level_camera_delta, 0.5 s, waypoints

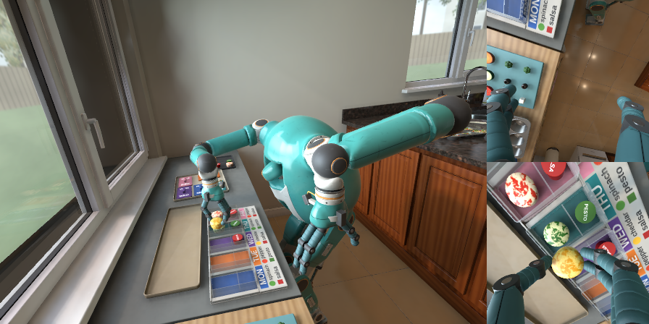R -152 515 794, 3 100 -2, 92 -3 -40, 43, tips 0 -32 146, 12 27 146, -12 30 147. L 164 413 451, 1 100 -1, 92 -1 40, 126, tips 0 83 141, 12 -82 142, -12 -82 142. Base. Camera 604, -3 34 94, 100 9 0

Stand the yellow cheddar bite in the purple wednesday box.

R500500500500500500485t500503499i500500500m500495499 L500500501t500500501i500499500m500499500 B508544502
